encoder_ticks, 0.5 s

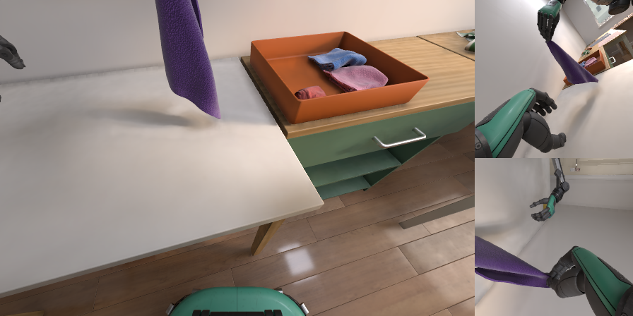R joints 132 17 -62 82 89 -65 -50, 595 99 1152, 79 18 -58, -23 97 -1, 0, tips 16 40 124, 16 57 125, 4 52 126, -13 48 122, -27 50 109. L joints -31 74 76 110 132 -61 -42, 500 366 952, 35 -37 -86, -61 61 -51, 50, tips 15 -14 124, 21 -79 125, 4 -80 125, -13 -80 122, -27 -82 109. Torso joints 81. Base. Head 0 32. Camera 245 0 1087, 59 0 -80, 0 -100 0
3550,2246,1339,2978,3065,1304,1482,0,16,40,124,16,57,125,4,52,126,-13,48,122,-27,50,109,1699,2894,2907,3299,3545,1354,1571,50,15,-14,124,21,-79,125,4,-80,125,-13,-80,122,-27,-82,109,81,0,0,2048,2047,2412

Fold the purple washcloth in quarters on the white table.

3550,2246,1339,2978,3065,1304,1482,0,19,74,106,20,37,117,5,41,120,-13,48,122,-27,50,109,1699,2894,2908,3299,3545,1354,1571,50,15,-14,124,21,-79,125,4,-79,126,-13,-80,122,-27,-82,109,81,0,0,2048,2048,2412
